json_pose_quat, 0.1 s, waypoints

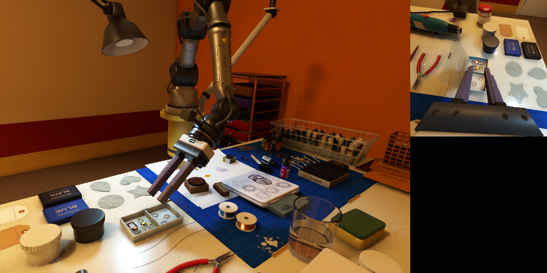R 384 -347 59, 2 -76 -65, -100 -3 0, 26. Camera 782 -596 327, -70 65 -29, 66 75 6
{"arm": {"position": [0.384, -0.347, 0.059], "rotation": [0.292, 0.650, -0.633, 0.303], "gripper": 0.026}}

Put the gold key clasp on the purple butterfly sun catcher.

{"arm": {"position": [0.383, -0.343, 0.052], "rotation": [0.293, 0.649, -0.633, 0.302]}}
